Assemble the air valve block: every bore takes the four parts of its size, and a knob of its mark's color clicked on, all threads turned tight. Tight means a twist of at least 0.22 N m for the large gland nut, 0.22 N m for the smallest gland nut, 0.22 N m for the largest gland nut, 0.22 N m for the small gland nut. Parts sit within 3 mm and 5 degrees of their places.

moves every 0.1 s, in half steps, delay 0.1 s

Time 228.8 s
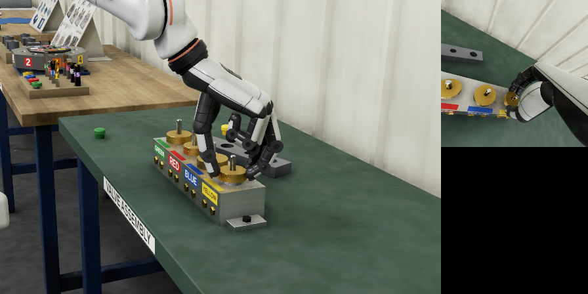C518 R515586485500600499599500511040t521533677i534594678m508595678r486561579l469560572e391498518

R516500532500494502500t500499500
R537502543500494500500i500503501m500503500
R556504537500494498500t502503499i500503500m500503500
R567508511500492498500t500505499i500505500m500504500
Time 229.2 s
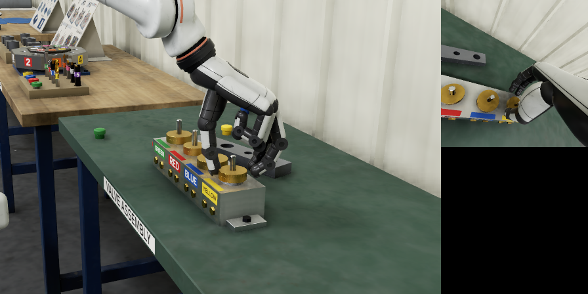C518 R522586493499600499599501515052t524524678i534596678m508597678r486561579l469560572e396500519

R565508478500492498500t496501499i500511500m500509500r500498506l501498505
R539506451500492498500t493491499i500515500m500514500r500498505l500498504
R508502437498492498500t489484499i500515500m500515500r500497509l501497508
R471502442498492498500t487478500r500500506l500499505
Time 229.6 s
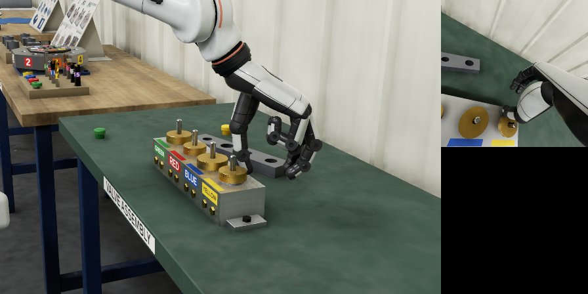C518 R532587487499600499598501520056t527535675i534613678m508612678r486558586l469557577e406506513

R444504465500490498500t489471501r500500505l500501504
R437504506502492498500t498470501m501501500r500500503l501500502
R450500540500494498500t503483500r500500503l501500502
R480496558500492500500t505504501r500499502
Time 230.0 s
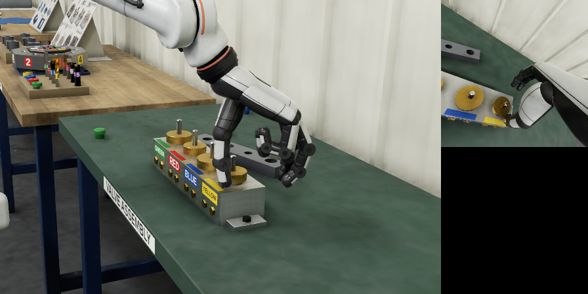C518 R522587484500600499597500524090t515505676i534616678m509616678r486558591l469557582e398502514

R510498562500492500500t506512501r500499502l500499502
R538502547500494502500t504513501
R555502525500494502500t502513500
R558502489500492500500t497515500l501500501
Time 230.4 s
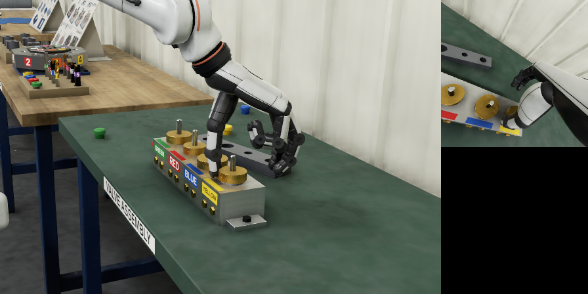C518 R527588496499600499596501529085t527510677i534616678m509616678r486557594l469556584e402503516

R546500458500492498500t493512500
R514498437500490498500t489506500
R478498439500490498500t490497500
R449498461501492496500t493491500
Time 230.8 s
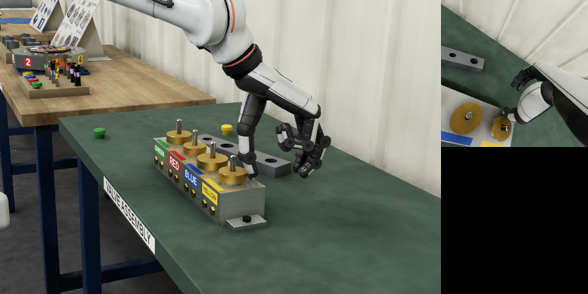C518 R532587486499600499594501535065t518530676i534616678m509616678r486557594l470556585e409509511

R435500490500494498500t499487500
R440500527500494500500t504486501
R459498555502494500500t509489501
R494498566502494502500t512497501
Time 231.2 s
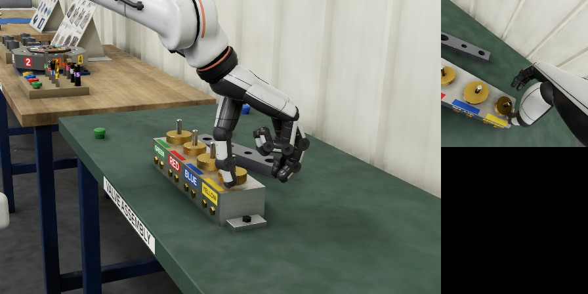C518 R520587489501600499592500540086t513509676i534616678m509616678r486557594l470556585e399502514

R527500560502494502500t511504501
R550502535500494502500t507509501
R560502504500492500500t501512500
R548502470500492498500t496512500
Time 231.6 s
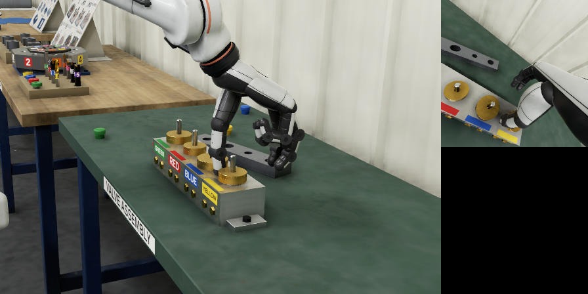C518 R527587497500600498590501544084t530511677i534616678m509616678r486557594l470556585e406506514

R525500445500492498500
R490498436500492498500t489500500
R459500444500492498500t489492500
R437500476500492498500t492484501
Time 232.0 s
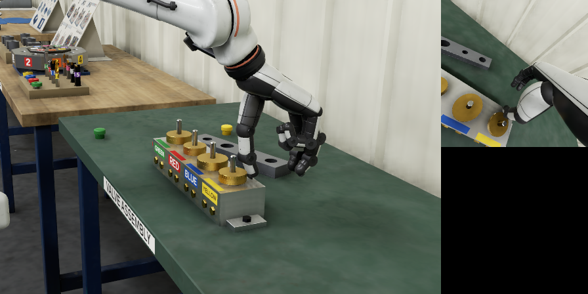C518 R531587488500600499588501548062t521534675i534616678m509616678r486557594l470556585e409510509

R430502511502492500500t500480502
R447500548502494500500t507484501
R477498566502494500500t511494501
R516500563500494502500t510501501
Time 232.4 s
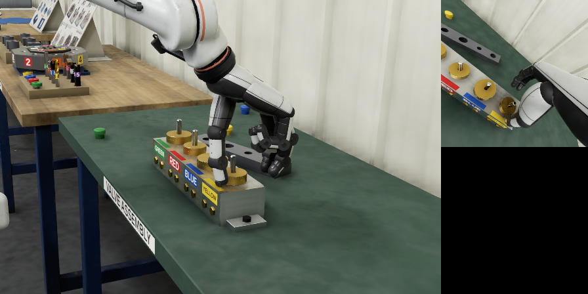C518 R519587493501600499584499554089t517506676i534616678m509616678r486557594l470556585e401503513

R544502548500494502500t507507501
R558502516502494502500t502511500
R557502481500492500500t497512500
R535500450500492498500t492509500
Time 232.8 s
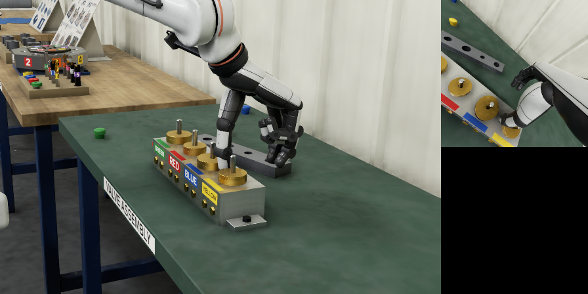C518 R529588498499600499582501557079t534516676i534616678m509616678r486557594l470556585e410510512

R507500432500492498500t489504500
R468500437500492498500t487495500
R439502454500490498500t490487501
R427502472500492498500t493476502
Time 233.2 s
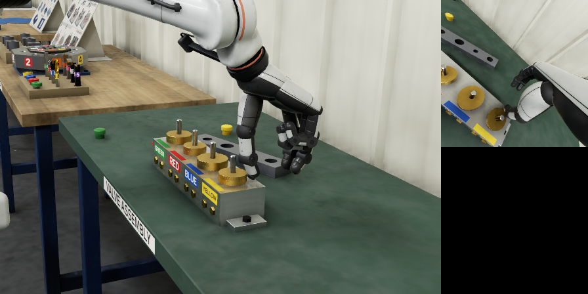C518 R527587487501600499578500562057t513538674i534616678m509616678r486557594l470556585e411511508

R430504493502494500500t503471502
R457500505t507483500
Rt505498500
R498500500t504506501
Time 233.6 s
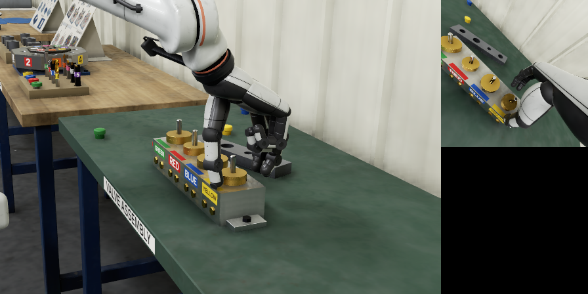C518 R518587486501600499577499564086t518509676i534616678m509616678r486557594l470556585e404507509

hold
Ri500497500m500497500
R492496499t501505500i500495500m500495500
R486496496i500495500m500495500
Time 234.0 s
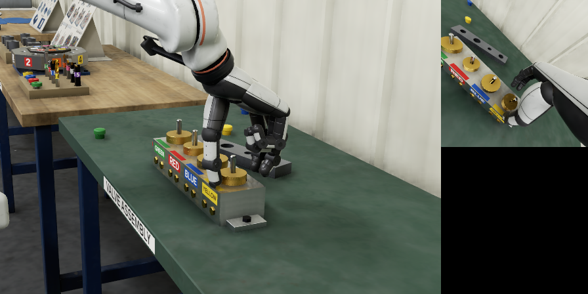C518 R517587486500600500577500564077t521516677i534615678m509615678r486557594l470556585e404507509

R484494496t501504500i500495500m500495500
R486494498t500504500i500495500m500495500
R490494501t500504500i500494500m500495500
Rt500504500i500494500m500495500
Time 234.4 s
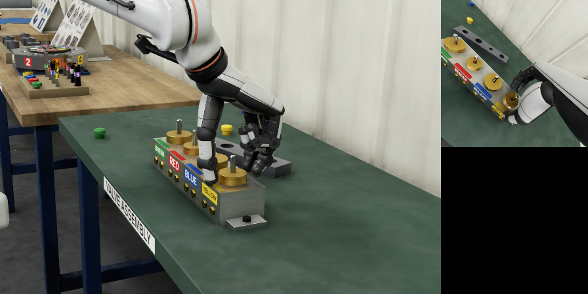C518 R515586485501600499577500564065t521522677i534608678m509608678r486557594l470556585e402505509

Rt500504500i500494500m500495500
R500500500t500505500i500494500m500495500
Rt500505500i500494500m500495500
R498500502t500505500i500494500m500495500
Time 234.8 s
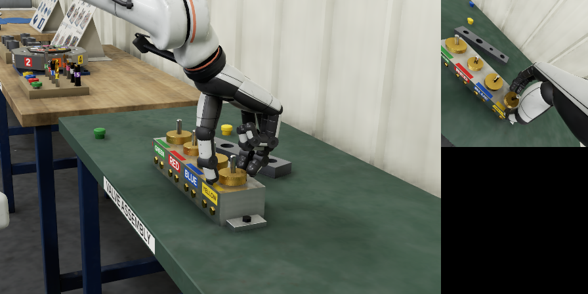C518 R515587485500600500577500564051t521528677i534599678m509600678r486557594l470556585e402506509

R498502502t500505500i500494500m500495500
Rt500505500i500494500m500499500
Rt500505500i500499500m500501500
Rt500506500
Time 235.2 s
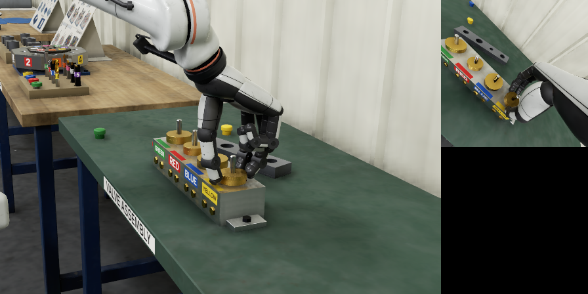C518 R515587486500600500577500564042t522533677i534595679m509598678r486557594l470556585e402506509

Rt501511498i499492498m500494498r500500498l500500498
Rt501521494i498485496m499488496r500500496l500500496
Rt502530490i497480494m499484494r500500496l501500496
Rt502523494i497485496m499488497r500500496l501501496
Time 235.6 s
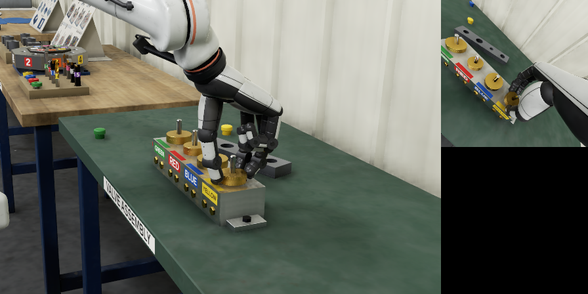C518 R515587485500600500577500564038t521536676i534593678m509596677r486557590l470556581e402506509

Rt502520495i498487496m500491497r500500496l501501496
R498498500498502500500r500501496
R498498500498514500500t502524494i498485496m500489496r500501496l500501497
R498498500500526500500t502522495i498486497m500490497r500501496l500501497
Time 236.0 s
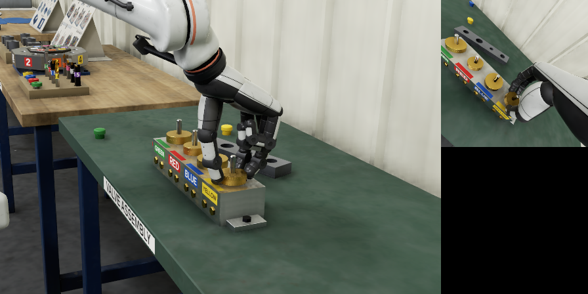C518 R515587485500600499578500563038t521535676i535593678m509596677r486557586l470557577e401505510

R498498500500534500500t503525493i497485496m500488496r500501496l500501497
R498498500498536500500t506528492i497484495m499487495r499501497l500501497
R498498500498534500500t508530492i496483495m499486495r499501497
R498498498498534500500r499502498l500501498
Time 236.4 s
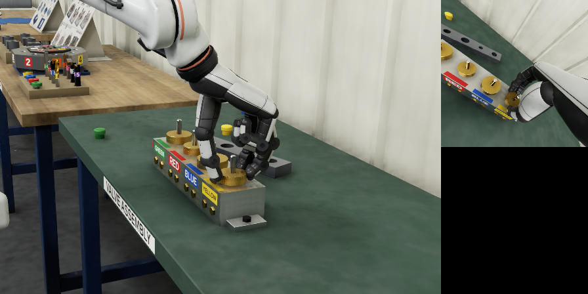C518 R515587486500600500591500542038t517536676i535592678m509597677r486559581l469559573e396501513

R498498498498526500500
R498498498496518499500
R498498500500500500500t510530491r500502499
hold
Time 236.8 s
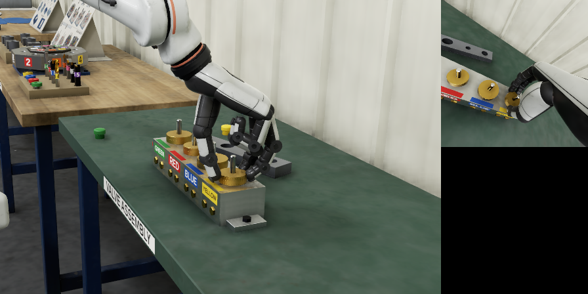C518 R515587486500600500596500528038t517536676i535592678m509597677r485560580l469559572e394500515

hold
Rt510530491
hold
Rt510529492
Rt505514497i498492498m500493498
R498498500498500500500t499500500i500501500m500500501
R498498500498498500500t500499500m500501500
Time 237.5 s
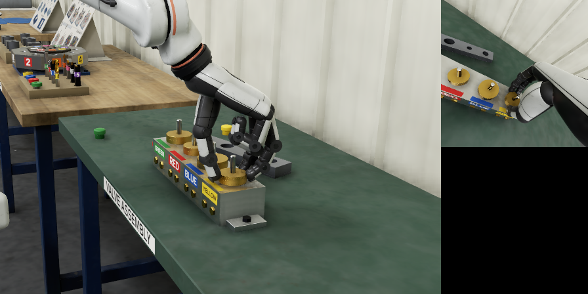C518 R515587486500600500595500532041t517534676i535594679m509598678r486561579l469559572e394500515

Rt500499500i500501500m500502500
R498496502t501499500i500501500m500502499
R498488502t500497500i500503500m500503500
R499474506500502500500t502493500i499511499m500507500r500499502l500499502
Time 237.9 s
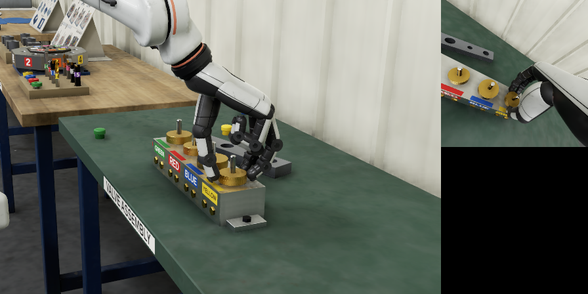C518 R515586486500600500595500532045t518532676i535597679m509600678r486561579l469559572e394500515

R500458514t503495500i498511499m500505500r500497509l501497507
R502446534500502500500t503498500i499506499m500502500r500498506l501498505
R503440557500504500500r500496506l501498507
R504448581500504500500i500498500r500497505l501499506
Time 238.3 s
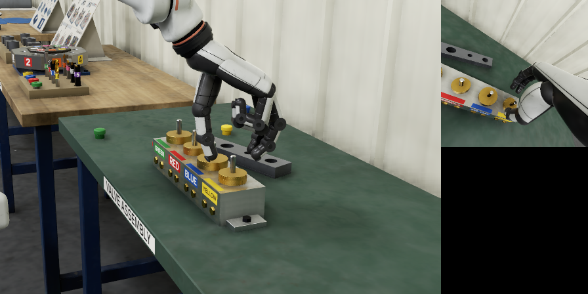C518 R515576493500600500595500530056t521528676i534606677m509605678r486558587l469556579e391498519

R506458598500504500500l501499506
R509472606500504500500r500500503l500500503
R508480608500506500500r500501502
R508490612500506500500r500501502
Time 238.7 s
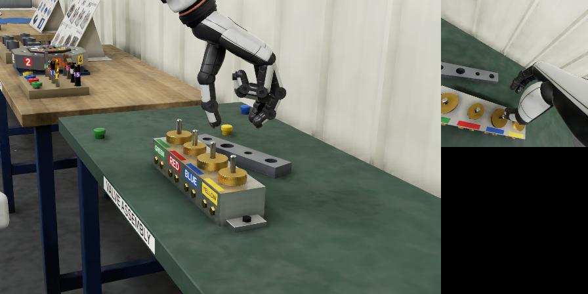C518 R517569518500600500597500525055t521528676i533604678m509604678r486556592l469556584e386495526

R508494612500506498500r500501502l501500500
R508498612500506498500
R506502612500506500500
R506504610500506500500
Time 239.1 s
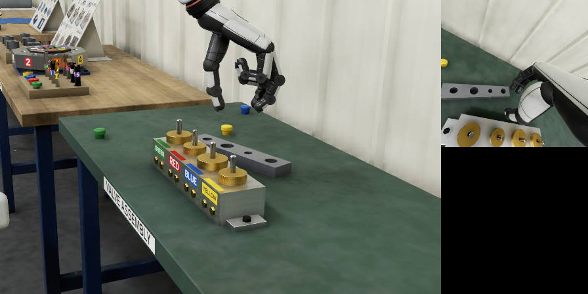C518 R519569542500600499598500520055t521528676i533604678m509604678r486557594l470556584e384494531

R508508610500506498500
R508510612500506498500
R506510610502508498500
R508512610502508498500
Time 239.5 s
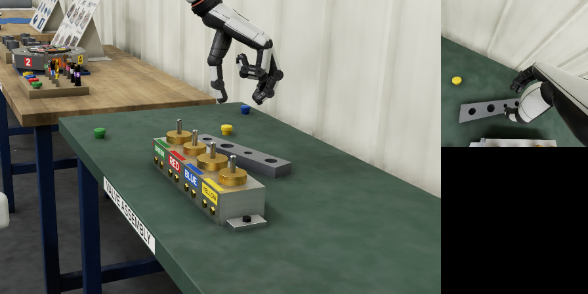C518 R520571563500600499599500515055t521528676i533604678m509604678r486557594l470556584e387495537

R508516610500506498500
R508518610500506498500
R506518608502508498500
R506518608502508498500
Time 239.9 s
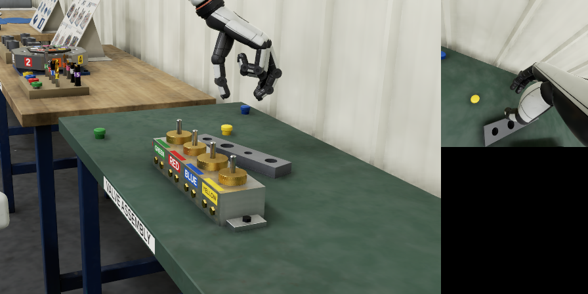C518 R522576590501600500600499509055t521528676i533604678m509604678r486557594l470556584e392498544

R506520608500506498500
R506520608500506498500
R506522608500506498500
R509522606500506498500
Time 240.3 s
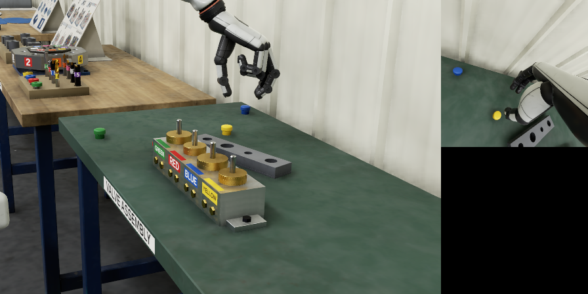C518 R524581614501600499600499504055t521528676i533604678m509604678r486557594l470556584e400504555

R509524606502506498500
R508526608502504498500
R507528604500504498500
R506528598500504498500
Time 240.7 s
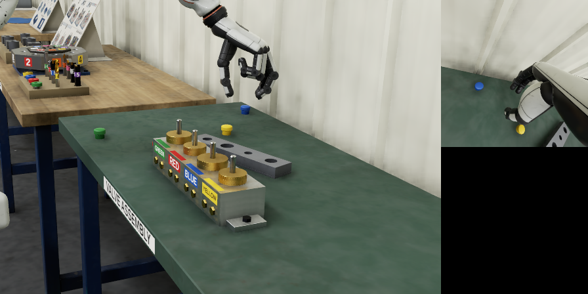C518 R525586635501600499600499500055t521528676i533604678m509604678r486557594l470556584e408515569

R507528590502504498500
R506524575
R504522561502502498500
R503516541
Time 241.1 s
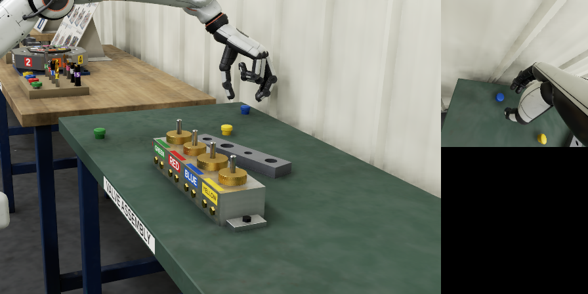C518 R526593653501600499600499497055t521528676i533604678m509604678r486557594l470556584e414528580

R501512524
R500506512
R499504504
hold
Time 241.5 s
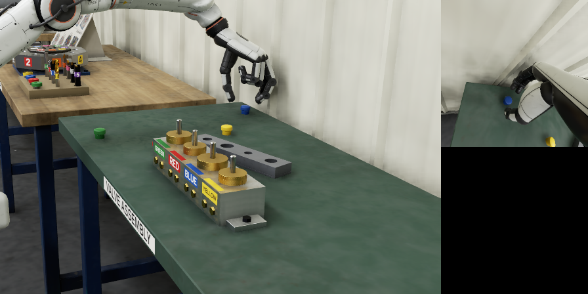C518 R527594656502600500600498497055t521528676i533604678m509604678r486557594l470556584e415531582

R498500500500500500500
hold
hold
hold
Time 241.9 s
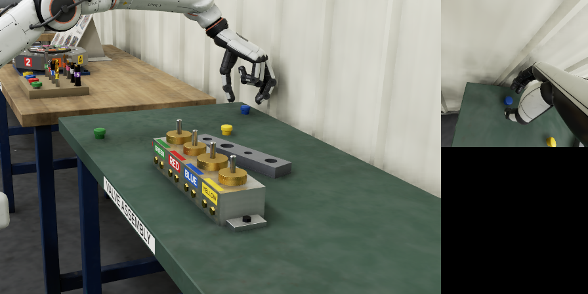C518 R527595656502600500600498497055t521528676i533604678m509604678r486557594l470556584e415532582

hold
R499498496
R499498494
hold
R500496498
hold
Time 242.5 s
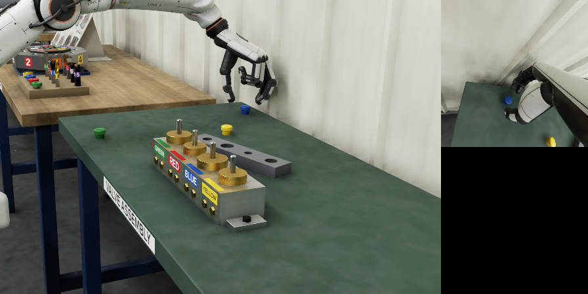C518 R527595655502600500600498497055t521528676i533604678m509604678r486557594l470556584e415531582

hold
R498516498t501503500i500498500m500497500
R498534500t501504500i500496500m500495500
R498534500t500504500m500495500
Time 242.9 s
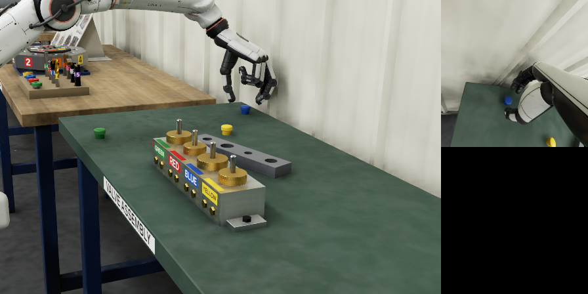C518 R527598655502600500600498497050t521530676i533602678m509602678r486557594l470556584e415532582

R498522500t500504500i500496500m500495500
Ri500496500m500495500
R498502498t500503500i500496500m500495500
Rt500503500i500496500m500495500
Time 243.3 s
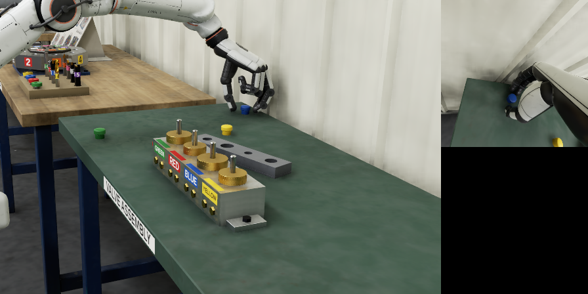C518 R527601655502600500600498497041t521534676i533597678m509595678r486557594l470556584e415532582

Rt500504500i500496500m500495500
Rt500504500i500496500m500495500
Rt500504500i500496500m500495500
Rt500504500i500496500m500495500
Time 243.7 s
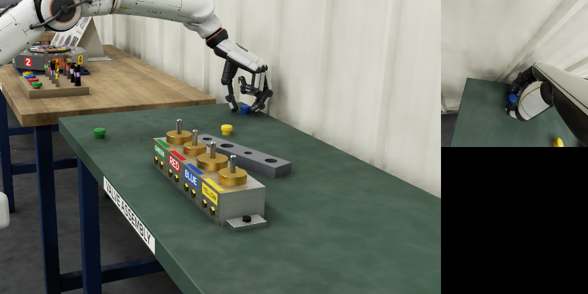C518 R527601655502600500600498497030t522539676i533592678m509588678r486557594l470556584e415532582

Rt500504500i500496500m500495500
Rt500504500i500496500m500495500
Rt500504500i500496500m500495500
Rt500499500i500496500m500500499
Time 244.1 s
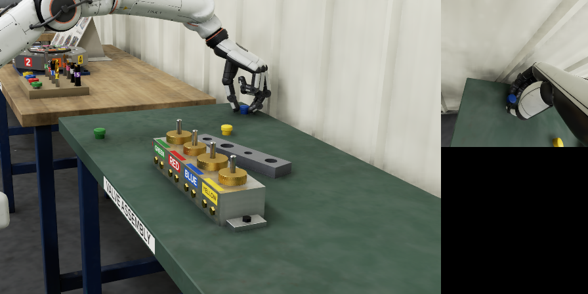C518 R527601655502600500600498497022t522542677i533587678m509584678r486557594l470556584e415532582

Ri500496500m500501499
Ri500496500
Rt500510498i500499499m500496499r500500499l500500499
Rt501516496i499497498m500493498r500500496l500500496
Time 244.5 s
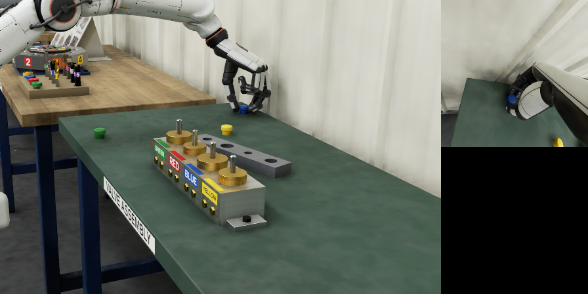C518 R527601655502600500600498497022t522541677i534584678m509584677r486557594l470556584e415532582

Rt501512498i499498499m500495499r500500496l501501496
Rt501512497i499495498m500494498r500500496l501501496
Rt501514497i499493498m499493497r500500496l501501496
Rt501515496i499492498m499492497r500500496
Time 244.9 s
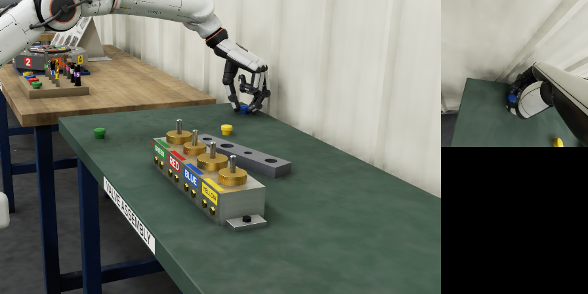C518 R527601655502600500600498497018t522544676i534585678m509583678r486557589l470557579e415532582

R499494494t501516496m499491497r500501496l500501497
R498490488t501516495i498492497r500501496l500501497
R496484471t501517495m500491496r500501496l500501497
R492478453r499501497l500501497
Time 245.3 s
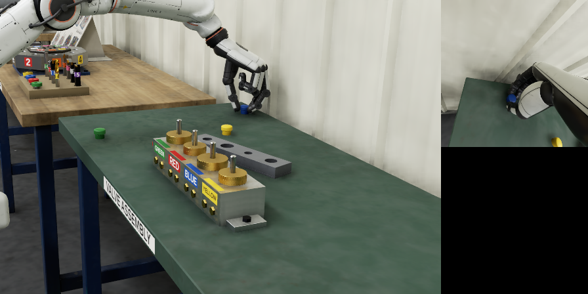C518 R527600654502600500600498497018t522545676i533585678m508582678r486558583l470558575e414529580

R489472428t502519494i499491497r499502498
R485470411t502520494i499490497m500490495r499502498
R483470399t502522493l500501499
R483472395m499489495r500502499
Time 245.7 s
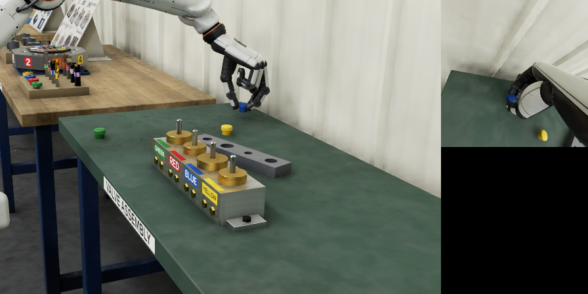C518 R524594635502600500600498497017t522545676i534585678m509582678r486560580l469559573e408514569

R484474391r500502499
R484474393i498489497
R482474391500498502500
R482474391
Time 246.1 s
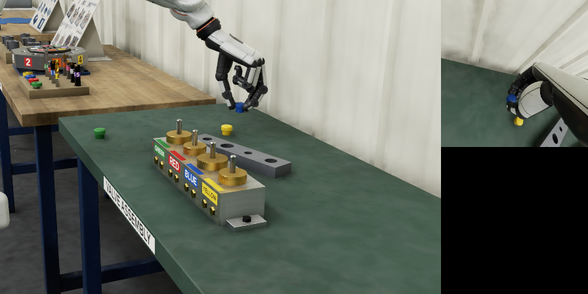C518 R521590614502600500600498498017t522545676i534585678m508582678r486561579l469560572e399503556

R484476391
R484476391
R484478393
R482478393
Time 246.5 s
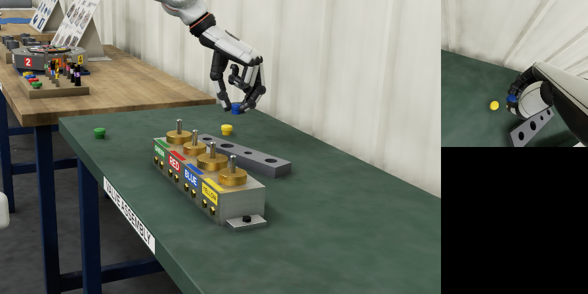C518 R518584588502600501600498498017t522545676i534584678m508582678r486561579l469560572e390497545

R482478391
R482478391
R482478391
R482478391
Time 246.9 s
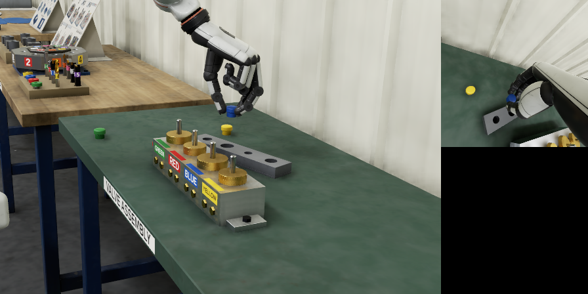C518 R515580567502600501600498498017t522545676i534584678m508582678r486561579l469560572e381493537

R482480391498498502500
R484482393
R484482393
R484482391t501521494i497489496
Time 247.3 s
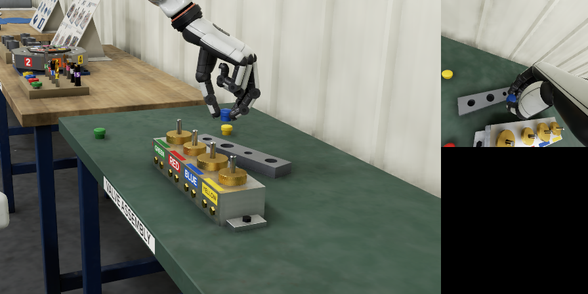C518 R511576541502600500600498500017t522545676i534585678m508582678r486561579l469560572e376492533

R482482391500500500500
R483486395
R485486399
R485490409
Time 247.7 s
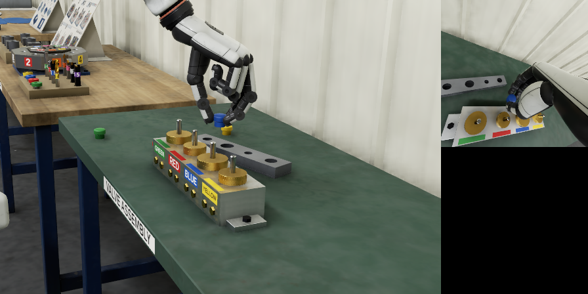C518 R509573520502600501600498500017t522545677i533584678m508581678r486561579l469560572e374492530

R487494426
R491498444
R492500465
R495502477
